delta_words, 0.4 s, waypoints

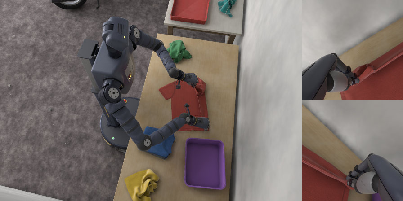R 329 1554 590, 27 96 0, 96 -27 1, 0, tips 15 44 124, 22 52 126, 2 48 125, -12 47 121, -27 49 109. L 274 1512 875, 27 96 0, -96 27 -1, 0, tips 12 -48 123, 21 -44 124, 2 -49 126, -12 -46 122, -28 -49 109. Base. Camera 2382, -2 89 45, 100 2 0

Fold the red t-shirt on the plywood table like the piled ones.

R left 9 down 17 tipright 3t505535480i497477489m503491495r500500500l500500500 L left 21 down 42 tipright 4t508467482i498516491m504512493 B500500500
